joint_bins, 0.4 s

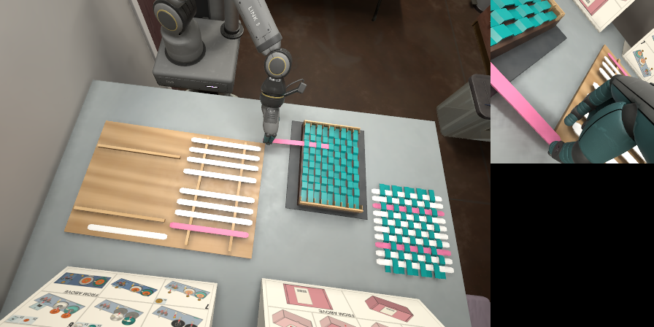R joints -74 22 -23 107 -37 37 82, 396 326 44, 0 0 -100, 100 -3 0, 13, tips 13 22 104, 12 57 106, 5 37 62. Torso joints 476. Base. Camera 717 257 690, -33 1 -94, -10 99 5

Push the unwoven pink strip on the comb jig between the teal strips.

128 127 128 129 127 127 128 42 128 128 128 128 128 128 128 128 128 128 128 128 128
